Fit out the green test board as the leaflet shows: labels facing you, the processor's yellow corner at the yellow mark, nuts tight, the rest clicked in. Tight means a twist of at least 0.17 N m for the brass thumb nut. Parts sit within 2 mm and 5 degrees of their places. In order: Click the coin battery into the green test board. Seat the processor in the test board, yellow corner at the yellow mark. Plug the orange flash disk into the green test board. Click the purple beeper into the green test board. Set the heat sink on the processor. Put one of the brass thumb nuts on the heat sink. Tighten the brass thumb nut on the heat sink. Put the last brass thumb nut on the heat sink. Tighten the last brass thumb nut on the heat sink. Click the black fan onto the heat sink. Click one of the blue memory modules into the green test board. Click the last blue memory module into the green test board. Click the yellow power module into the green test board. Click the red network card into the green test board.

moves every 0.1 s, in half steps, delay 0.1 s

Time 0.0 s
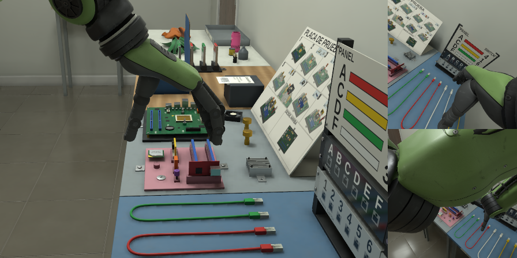C523 R493561393500600500599500512096t515488623i521606624m504606625r487607622e472446359

hold
Rm500498500
Ri498500500m500481499r500489501
Ri496500500m500456485r500458494
Ri495500500m502444462r502436467
Rm502457456r503447447
Ri498500500m502481467r502475456
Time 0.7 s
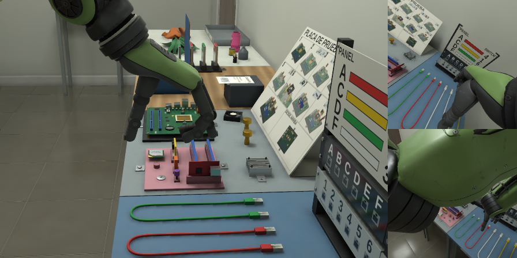C523 R493561393500600500599500512074t515488623i516605624m505548592r489544593e472446359

Rm501495486r501496477
Rm500498493r500499493
Rt500501500i499499500m500500495r500500495
R498502500499494504500t500509501i499491501
R494506499499486508500t500512501i500489501
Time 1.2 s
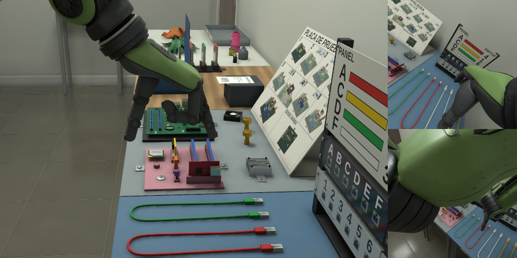C523 R493561393499600500599501514068t515490623i515602625m506544574r490540567e472446359

R488512500496476513500t500514500i500485497
R482516498494470513500t500512494i500487490
R482516498492464513500t500513487i501485483
R482514500491462511500t500512484i501489486
R482512500493462511500t501510487i502490492
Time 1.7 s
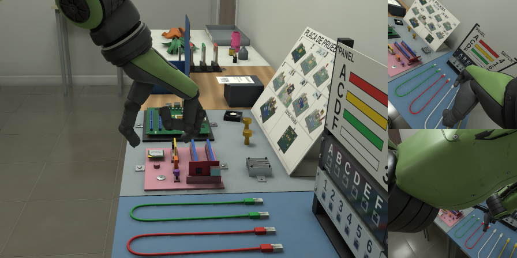C523 R488564392489599493591513539034t516512613i516578610m506544574r490540567e470447354

R480512501495462511500t501511494i500495499
R482510500495462509500t501510496i501493497m500500499r500501498
R482510498497462508500t500504499i500496500m500499500r500500499
R482508500499462508500t500501500
R482506500501462506500m500500501r500500501
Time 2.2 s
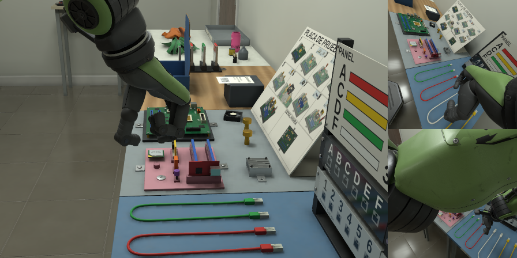C523 R483567392485598485571521567019t516523606i517570607m506543574r490540565e468449351

R484504500501460504500t500501500
R484504500503460504500t501507498i502492497m500500499r500500499
R486502500504462503500t502517494i503483492m500500497r500500497
R486500500506462503500t501500500i500501500m501500500r501500500
R486498498506462503500t500495502m500500501r500500501
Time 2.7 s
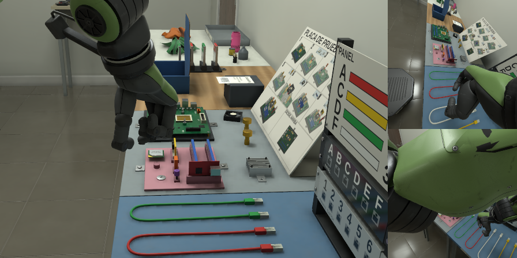C523 R480568392488598483543521588002t518534603i519559603m506543572r490540564e466450347

R486498498506462501500r500500502
R486498500508462499500
R488498502510462499500
R488496500512462498500
R488494500512462498500
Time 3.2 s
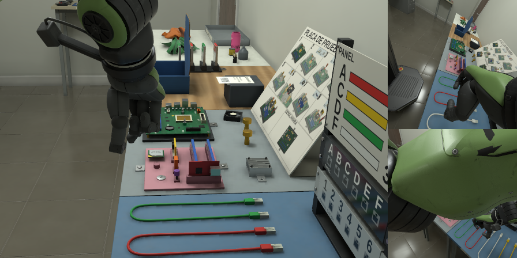C523 R476567392494599488511513599017t517524607i517569607m506543574r490540566e464452344

R488492500514462496500
R488494502516464496500
R490494501514468496500
R494494501512476496500
R496494501508484497500
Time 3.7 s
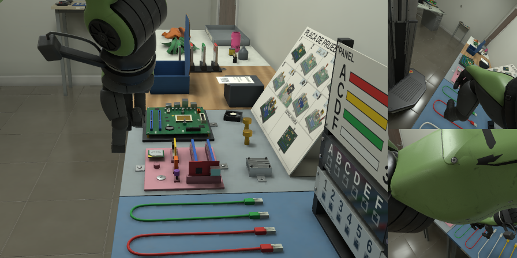C523 R474566392499600499482501598017t517524607i517569607m506543574r490540566e462453342

hold
hold
hold
B500500504
B500500513
B500500526
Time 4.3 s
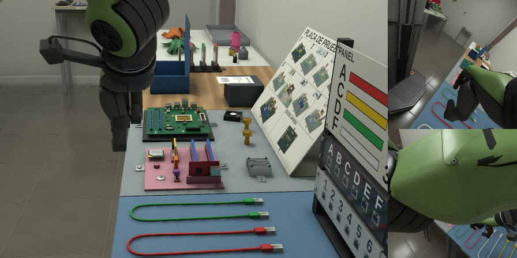C523 R474565393500600500478500598017t517524607i517569607m506543574r490540566e463453342

B500500540
B500500552
B500500562
B500500569
B500500576
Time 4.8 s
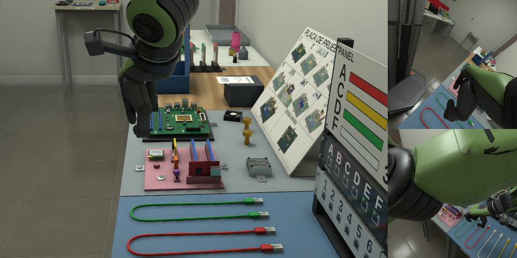C523 R480565409500600500462500593017t517524607i517569607m506543574r490540566e480453359

B500500580
B500500581
B500500579
R498498500 B500500576
B500500571
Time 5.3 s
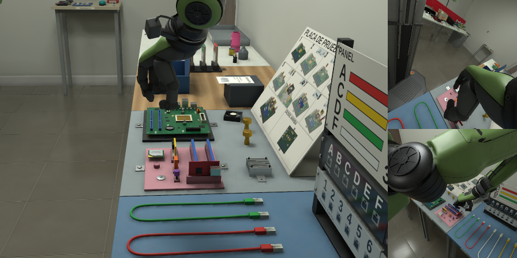C523 R485565437500600500438500578017t517524607i517569607m506543574r490540566e498453389

B500500563
B500500553
B500500541
B500500528
R500500498 B500500515
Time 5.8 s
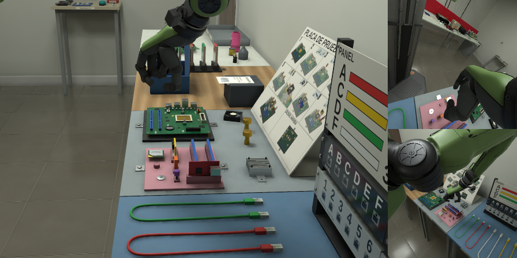C523 R483565457500600500424500565017t517524607i517569607m506543574r490540566e505453410

hold
hold
B500500500
hold
hold
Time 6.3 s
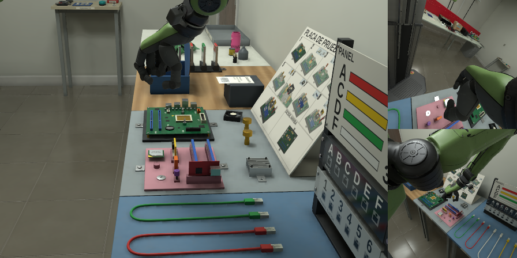C523 R483565458500600500423500564017t517524607i517569607m506543574r490540566e505453411

hold
hold
R504498501
R506496503
hold
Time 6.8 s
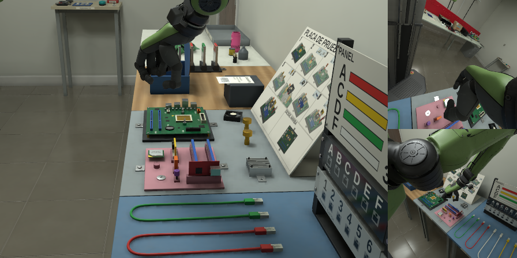C523 R483565458500600500423500564017t517524607i517569607m506543574r490540566e505453411

hold
R500500500
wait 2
R500506500
R500516500e500516500
R500526500e500528500
R500536502e500536500
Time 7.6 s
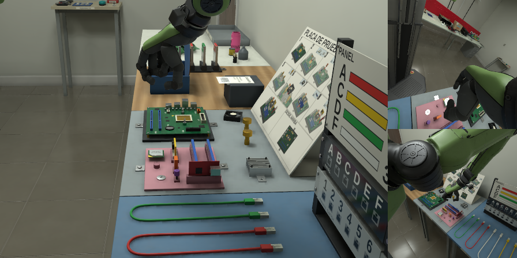C523 R484567458500600500423500564017t517524607i517569607m506543574r490540566e505456411

R498548502e500546500
R498556502e502552500
R500558502e502552500
R501554504e502550500
R501550504e500548500
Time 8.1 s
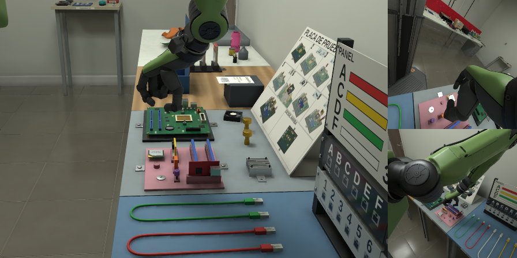C523 R484580458501600500423500564017t517524607i517569607m506543574r490540566e505469411

R499548504e500546500
R499550504e500548500
R499550504e500548500
R501550504e500546500
R501550504e500548500
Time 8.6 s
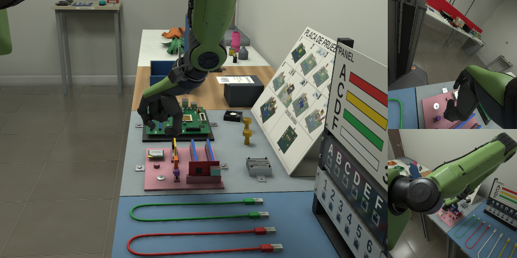C523 R483592458501600500423500564017t517524607i517569607m506543574r490540566e505481411

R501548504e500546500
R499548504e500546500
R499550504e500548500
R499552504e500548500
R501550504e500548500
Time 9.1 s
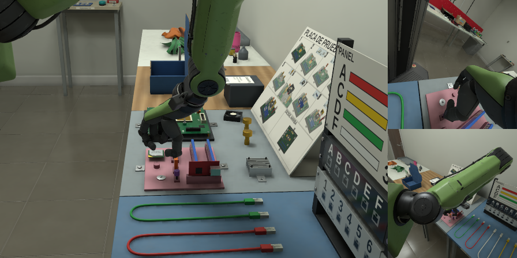C523 R483605458501600500423500564017t517524607i517569607m506543574r490540566e505494411

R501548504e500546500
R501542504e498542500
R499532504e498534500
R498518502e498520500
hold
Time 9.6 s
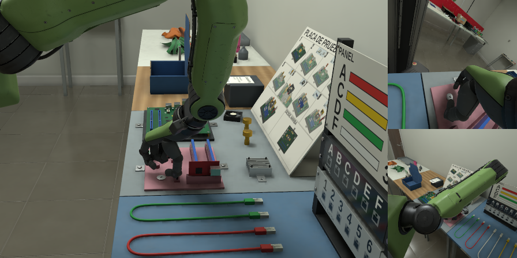C523 R484615459500600500423500564017t517524607i517569607m506543574r490540566e505503411

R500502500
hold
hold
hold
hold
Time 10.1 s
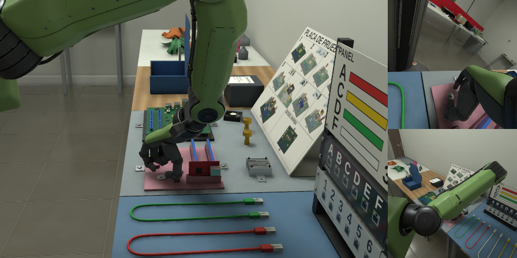C523 R484615459500600500423500564017t517524607i517569607m506543574r490540566e505504411

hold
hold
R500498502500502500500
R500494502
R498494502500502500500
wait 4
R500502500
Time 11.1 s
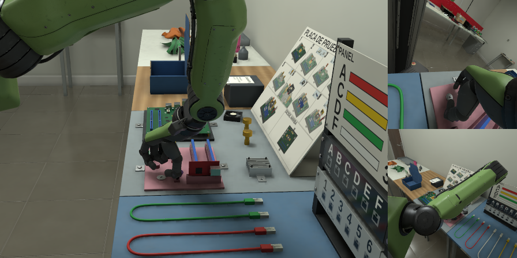C523 R483614459500600500424500565017t517524607i517569607m506543574r490540566e505503411

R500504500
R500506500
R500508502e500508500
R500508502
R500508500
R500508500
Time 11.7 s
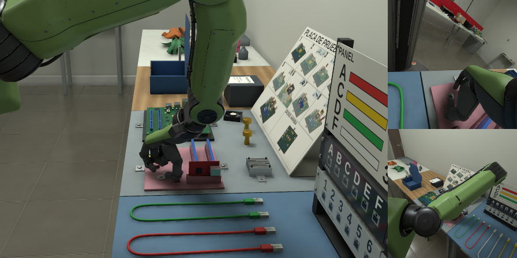C523 R484616459500600500424500565017t517524607i517569607m506543574r490540566e505505411

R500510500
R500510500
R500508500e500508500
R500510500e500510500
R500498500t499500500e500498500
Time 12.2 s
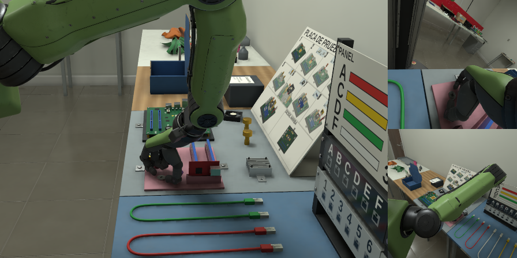C523 R483618459500600500424500565017t518524606i517569607m506543574r490540566e505507411

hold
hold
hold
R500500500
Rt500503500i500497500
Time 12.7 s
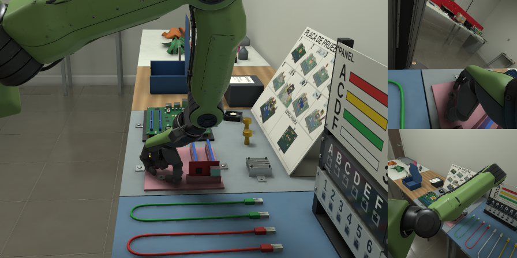C523 R484618459500600500424500565017t517524606i517569607m506543574r490540566e505506411

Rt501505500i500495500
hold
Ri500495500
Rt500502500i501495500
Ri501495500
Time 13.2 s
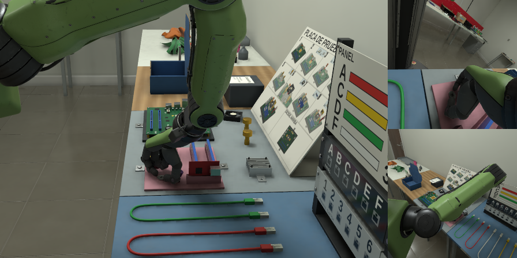C523 R484618459500600500424500565009t518530606i518563608m506543574r490540566e505506411

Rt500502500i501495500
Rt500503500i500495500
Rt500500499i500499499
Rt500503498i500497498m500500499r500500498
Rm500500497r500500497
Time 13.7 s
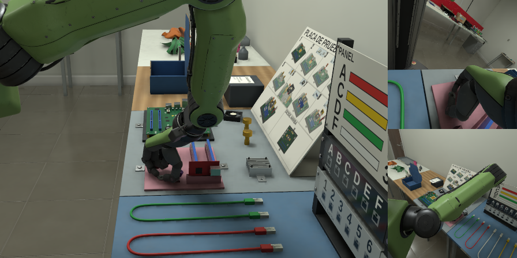C523 R484618459500600500424500565007t517530606i518560608m506543574r490540566e505506411

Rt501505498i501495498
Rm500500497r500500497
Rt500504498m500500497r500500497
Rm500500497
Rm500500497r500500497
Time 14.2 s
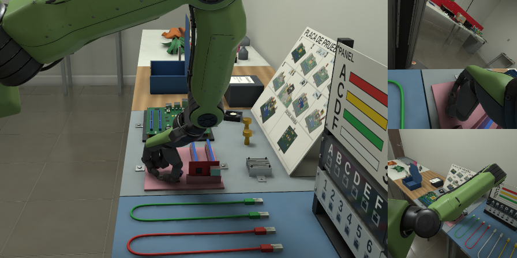C523 R484618459500600500424500565006t518531607i518561608m506543569r490540561e505506411

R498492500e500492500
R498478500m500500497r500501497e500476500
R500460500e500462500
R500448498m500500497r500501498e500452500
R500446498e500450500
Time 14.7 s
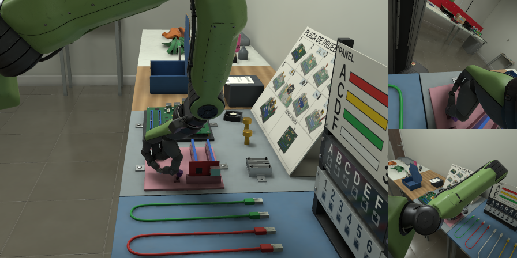C523 R483611459500600500424500565006t518531607i518561608m506543565r490541557e505499411

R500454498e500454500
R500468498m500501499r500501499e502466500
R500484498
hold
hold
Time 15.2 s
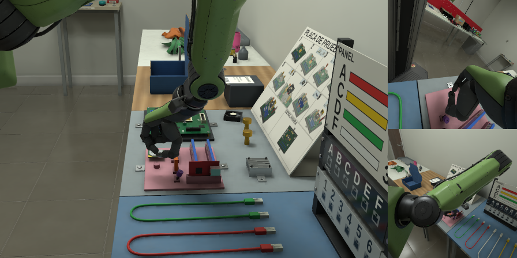C523 R484604459500600500424500565006t518531607i518561608m506544563r490542556e505492411

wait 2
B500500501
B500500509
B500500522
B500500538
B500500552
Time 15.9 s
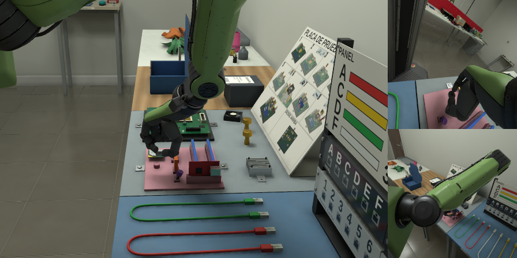C523 R483604463500600500421500562006t518531607i518561608m506544563r490542556e506492418

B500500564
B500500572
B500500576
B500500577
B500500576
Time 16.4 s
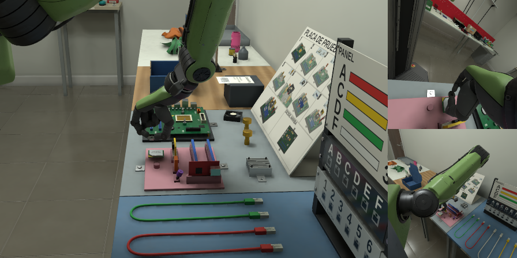C523 R474604486500600500409500541006t518531607i518561608m506544563r490542556e507492449

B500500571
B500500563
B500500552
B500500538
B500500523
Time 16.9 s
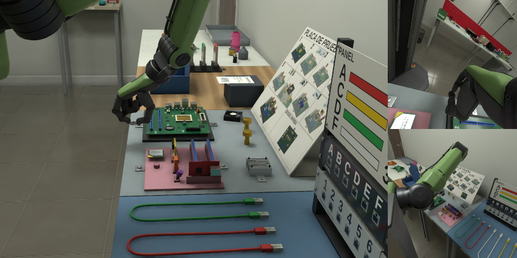C523 R461604505500600500402500519006t518531607i518561608m506544563r490542556e502492475

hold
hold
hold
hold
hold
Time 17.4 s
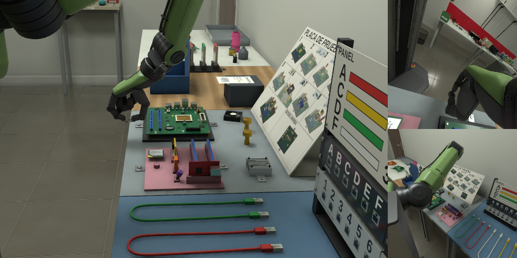C523 R459604507500600500401500517006t518531607i518561608m506544563r490542556e502492476

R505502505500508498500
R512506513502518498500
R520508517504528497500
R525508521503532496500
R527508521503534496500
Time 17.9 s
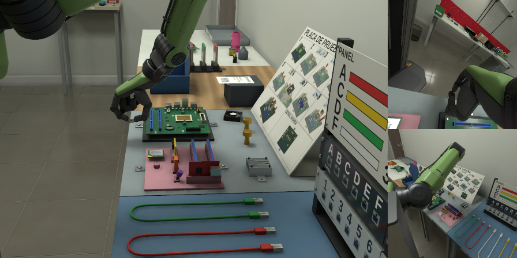C523 R462605509501600501405501531006t518531607i518561608m506544563r490542556e504494472

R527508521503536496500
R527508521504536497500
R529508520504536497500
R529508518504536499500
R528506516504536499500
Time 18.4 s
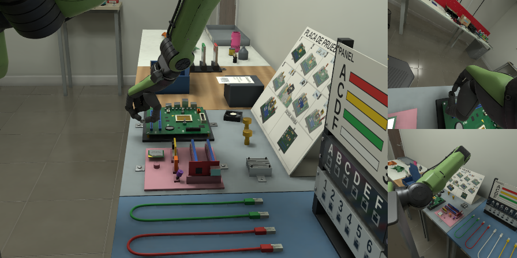C523 R470607515505600503419502559006t518531607i518561608m506544563r490542556e508498465

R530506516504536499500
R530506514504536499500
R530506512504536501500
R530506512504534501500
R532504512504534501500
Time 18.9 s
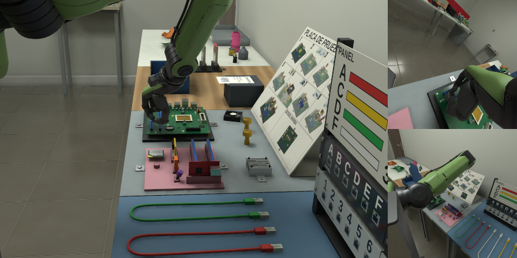C523 R477609518505600504442499582006t518531607i518561608m506544563r490542556e511503457

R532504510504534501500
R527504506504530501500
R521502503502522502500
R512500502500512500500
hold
